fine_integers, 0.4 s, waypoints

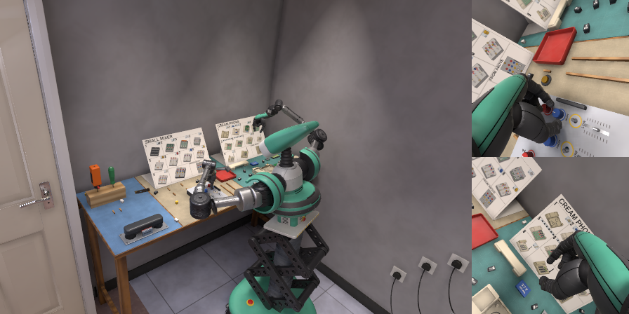R 472 -331 291, 2 1 -100, 98 18 2, 13, tips 15 28 124, 15 67 126, 7 44 74, -10 40 66, -21 39 59. L 467 109 59, 1 0 -100, -60 80 0, 14, tips 15 -27 124, 15 -67 126, 6 -44 74, -10 -40 66, -22 -39 60. Base. Camera -560 1319 1065, 52 -72 -45, -78 -62 8
47232,-33101,29086,20122,24022,373,1274,1464,2768,12403,1489,6721,12579,652,4363,7420,-959,4012,6572,-2116,3911,5927,46664,10915,5892,-9897,29763,-24,1360,1511,-2662,12406,1521,-6673,12590,643,-4371,7408,-969,-4033,6551,-2156,-3891,5952,0,0,0

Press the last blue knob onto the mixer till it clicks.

47185,-33079,29115,20123,24021,372,1215,1488,2819,12408,1473,6694,12572,641,4306,7442,-964,4006,6575,-2094,3909,5925,46685,10911,5156,-9759,29802,-34,1190,1510,-2865,12456,1515,-6389,12590,639,-4379,7365,-971,-3977,6605,-2157,-3886,5945,2,-49,1
